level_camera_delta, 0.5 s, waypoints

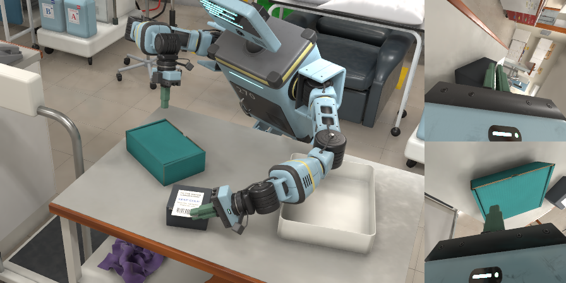R -120 951 1669, -3 95 -31, 61 -23 -76, 0. L 0 1035 1202, -90 43 13, -42 -91 7, 5. Base. Camera 1114, 3 55 84, 100 -5 0

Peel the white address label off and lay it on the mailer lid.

R500500500 L500476499500500500495 B500500500
